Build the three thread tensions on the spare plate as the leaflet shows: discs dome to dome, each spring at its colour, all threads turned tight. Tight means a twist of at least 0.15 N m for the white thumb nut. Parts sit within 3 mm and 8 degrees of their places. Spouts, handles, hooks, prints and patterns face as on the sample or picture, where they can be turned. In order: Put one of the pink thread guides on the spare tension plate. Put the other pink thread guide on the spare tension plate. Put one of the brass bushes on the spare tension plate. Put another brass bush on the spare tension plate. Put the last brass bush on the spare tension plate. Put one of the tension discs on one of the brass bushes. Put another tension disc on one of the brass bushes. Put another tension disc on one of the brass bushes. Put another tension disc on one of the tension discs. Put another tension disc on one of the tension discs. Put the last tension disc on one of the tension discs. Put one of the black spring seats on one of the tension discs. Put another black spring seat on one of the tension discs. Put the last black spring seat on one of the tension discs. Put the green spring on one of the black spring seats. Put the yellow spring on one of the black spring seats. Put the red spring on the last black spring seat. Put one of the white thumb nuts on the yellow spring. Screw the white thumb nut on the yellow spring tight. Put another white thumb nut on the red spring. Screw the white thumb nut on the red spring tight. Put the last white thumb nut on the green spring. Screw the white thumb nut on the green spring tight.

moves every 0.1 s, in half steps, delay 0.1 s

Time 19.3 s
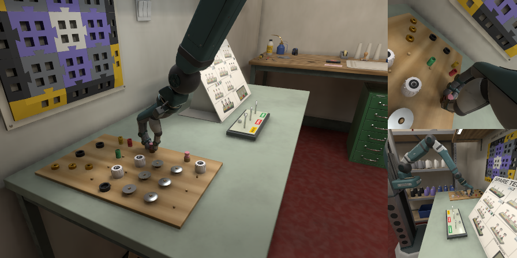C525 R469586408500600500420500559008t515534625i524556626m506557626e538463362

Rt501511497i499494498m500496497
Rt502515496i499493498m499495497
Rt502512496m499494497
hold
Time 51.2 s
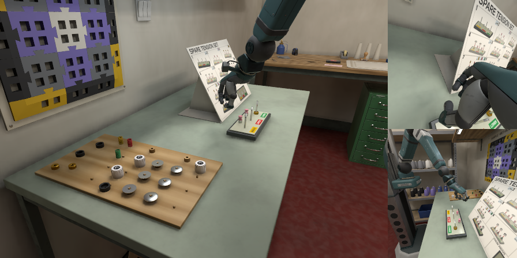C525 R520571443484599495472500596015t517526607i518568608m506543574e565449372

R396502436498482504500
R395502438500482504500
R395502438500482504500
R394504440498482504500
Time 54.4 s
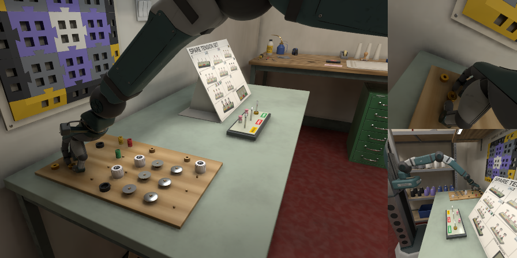C525 R420593387482596480427501568015t517526606i518568608m506543574e518491353

Rt500505500i500495500
hold
Ri500495500
Ri500495500
Ri500495500
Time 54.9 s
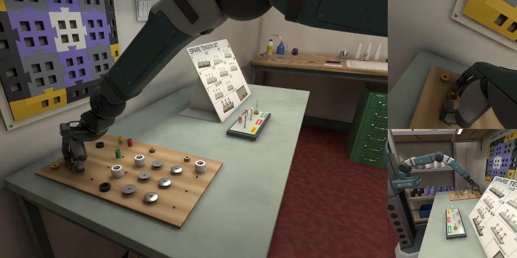C525 R420593387482596480427501568009t518529606i518563608m506543574e518491353

Rt500502500i501495500
Rt500500499i500499499
Rt500502498i500498498m500500497
Rt500502499
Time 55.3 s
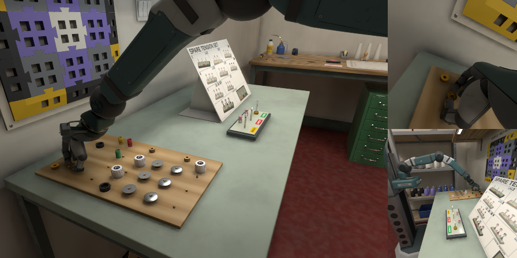C525 R420593387482596480427500568007t518530606i518560608m506543574e518491353

Rt500503499i500497499m500500497
Rm500500497
hold
Ri501496499m500500497
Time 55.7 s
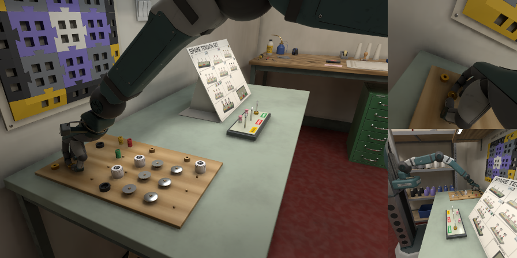C525 R420593387482596480427500568006t518531606i518561607m507543570e518491353

R502500501
R502486501m500500497
R502466501
R505432503t499500500i500497499m500501499
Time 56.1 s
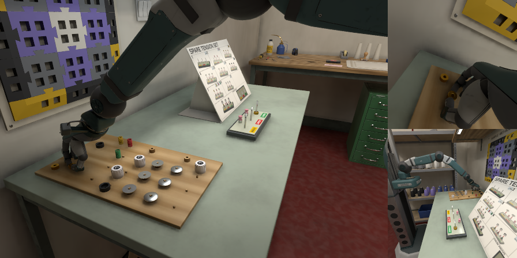C525 R420591387482596480427500568006t518531606i518561608m507543566e519488352

R516410508500502500500m500501501
R546418524500506500500
R575442542500512500500t500501499
R593470551498514499500
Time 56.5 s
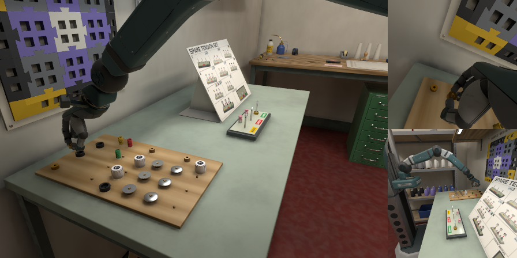C525 R427576390481596481429500571007t517531606i518561608m507544567e526472353

R600490555498516499500
R602500556500518500500
R603502558500518500500
R603502558498518499500t501502499i501496498m500500499
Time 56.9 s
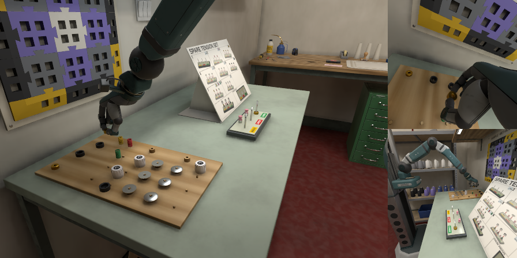C525 R447573401478596483438500579006t517531606i518561608m507544567e535462358

R603500558498518499500t501503499i501495498
R603500558500520500500m500500498
R604500559500520500500t500502499
R604500559500520500500
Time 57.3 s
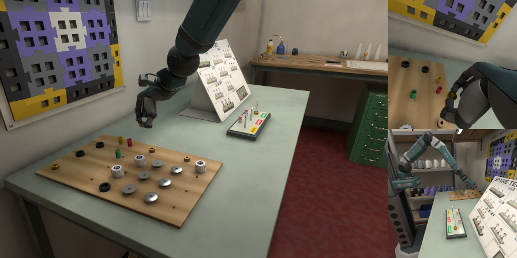C525 R469573413475596486450500587006t518531606i518561608m507544565e544456363

R604500559500522500500
R604500559498522499500
R604500559498522499500
R604500559500522500500
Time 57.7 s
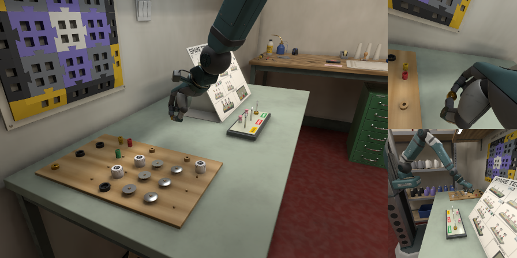C525 R490573425473596489464500593006t518531607i518561608m507544565e554452367

R604500559500524500500
R607502558500524500500
R606500560500524500500
R606500560500524500500
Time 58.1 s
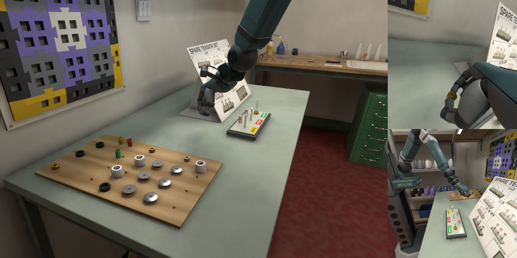C525 R511573437471595494481500598006t518531607i518561608m507544565e563451372

R607500558500524500500
R605500557500524500500
R605500557500524500500
R604500557500524500500
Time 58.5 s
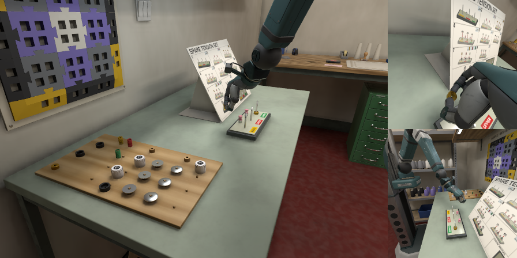C525 R532573449470595499499501600006t518531607i518561608m507544565e572451377

R598500554500522500500i500496498m500500501
R576502540501516498500
R551506524501510498500
R525504513t499501499m500500501
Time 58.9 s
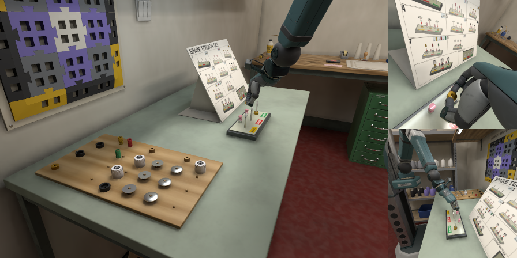C525 R550573459470595503512501599006t518531607i518561608m507544566e579452380

Rm500500502
hold
hold
R503510499
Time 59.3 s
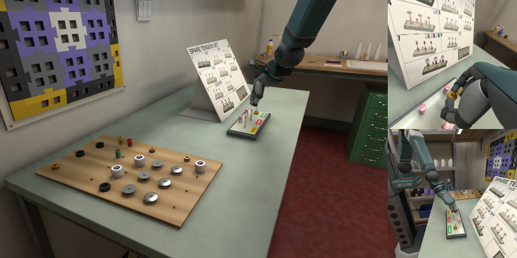C525 R551574460470595503513501599006t518531606i518561608m507544567e579452381

R503520499
R500530500
R500540500
R500552500
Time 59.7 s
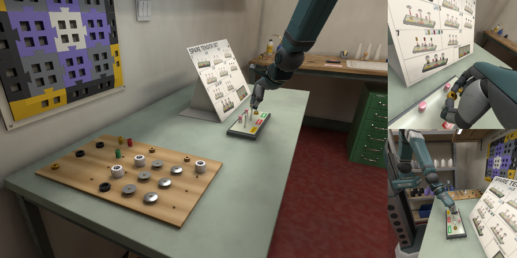C525 R552579460470595503513501599006t518531606i518560608m507544567e579456384

R500556500
R500546500
R500530500i500497499
R500514500t500501500i500499500
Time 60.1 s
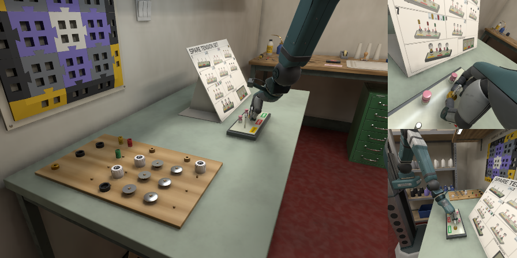C525 R552589460470595503513501599006t518531607i518560608m507544567e577463389

Rt500499500i500501500
Rt500496500i500503500
Rt500495501i500504500
hold
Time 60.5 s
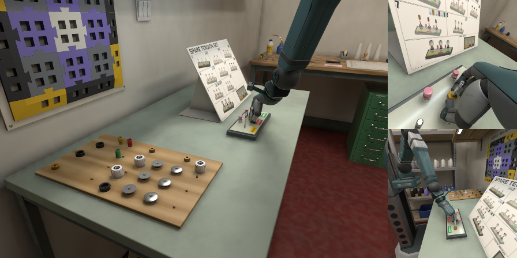C525 R552590460470595504513500599009t518529606i518562608m507544567e577463389

Rt499498500i499503500
Rt499498500
hold
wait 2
R500486500
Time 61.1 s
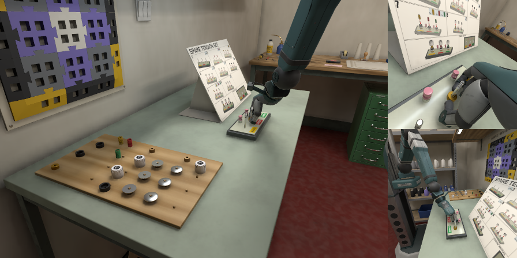C525 R552590460470595503513501599013t517526606i517565608m507544567e577463389

R500466500
R500432500t500501500m500500502
R495412497t500499500i500503500m500499504
R466422482500494500500t500499500m500499505
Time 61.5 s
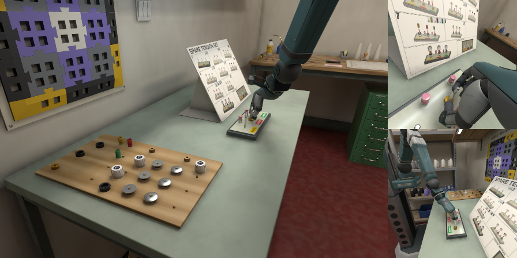C525 R552580460470595504513500599014t517526607i517566608m507544569e579454383

R434450466500486500500t500499500i500502500
R410476455500480500500m500500503
R402494451500478500500
R397502446500476500500
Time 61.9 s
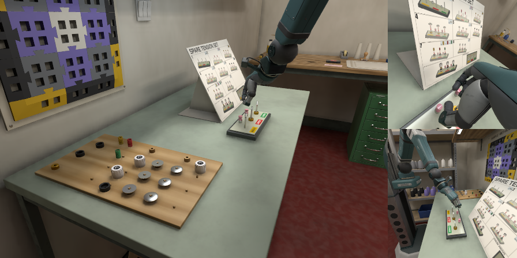C525 R538571453470595501503500600015t517525607i517568608m507543574e573449376

R395502445500476500500
R395502445500476500500
R395502445500476500500
R395502447500478500500
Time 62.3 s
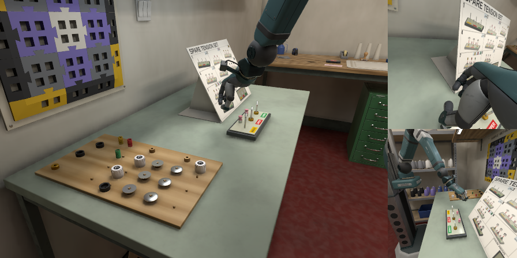C525 R517571442471596496485500599015t517525607i517568608m507543574e564450372

R395502447500478500500
R395502445500478500500
R396502443500478500500
R396502443500478500500
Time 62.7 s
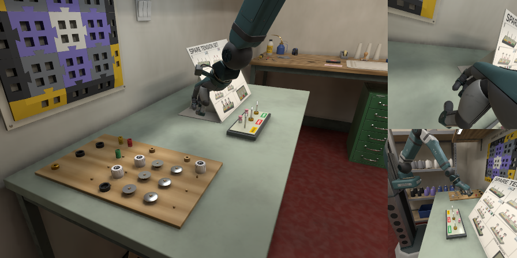C525 R496572431472596491469500595015t517525607i517568608m507543574e555452368

R395502445500478500500
R395500445500478500500
R398502444500480500500
R398502444500480500500
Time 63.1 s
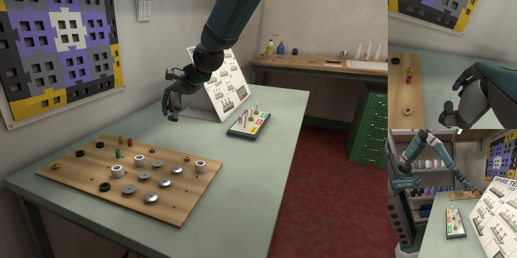C525 R475572419475596487455500589015t517525607i517568608m507543574e545456364

R398502444500480500500
R398500444500482500500
R398502444500482500500
R400502445502482501500
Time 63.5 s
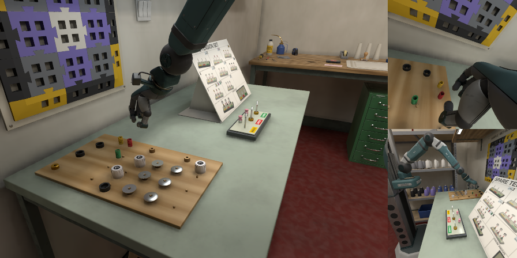C525 R454573408478596483443501582015t517525607i517568608m507543574e536462359

R399502447502484501500
R397502446500484500500
R398502444500484500500
R400504445501486503500
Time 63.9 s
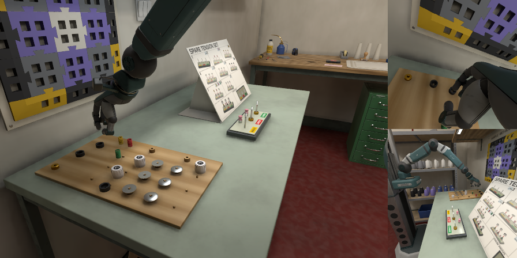C525 R433573397481596481433501574015t517525607i517568608m507543574e527472355

R403512447501486503500
R419538456500488500500
R437562465500492500500
R465562481
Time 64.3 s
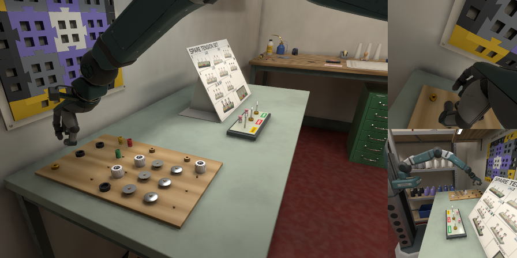C525 R415578387483596479426501567015t517525607i517568608m507543574e518489351

R486546493501498503500
R498522499
R500508500
hold
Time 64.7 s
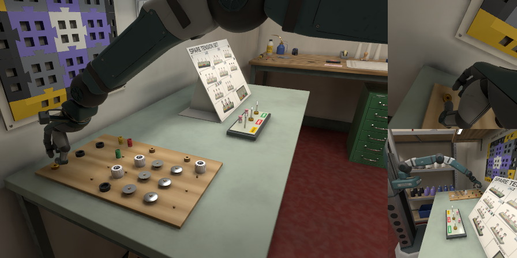C525 R411587385482596479425500566015t517525607i517568608m507543574e517495351

hold
R496506503
R493514505
R491524504
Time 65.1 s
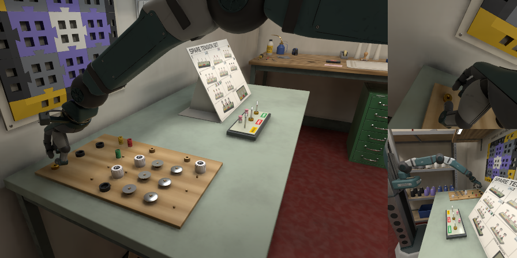C525 R411587385482596480425500566015t517525607i517568608m507543574e516497351

R494528503
R495524502
R497518501
R500510500
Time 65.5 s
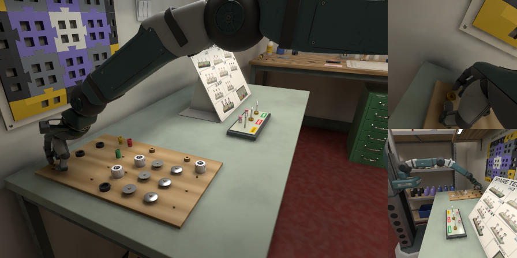C525 R409592386482596480425500566015t517525607i517568608m507543574e516503351

hold
Rt500505500i500495500
hold
Ri500495500
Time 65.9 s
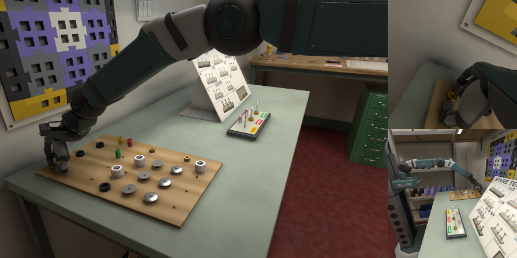C525 R409593386482596480425500566013t517527606i517566608m507543574e516503351

Rt500503500i500495500
Ri501495500
Rt500502500i501495500
Rt500499499i500499499
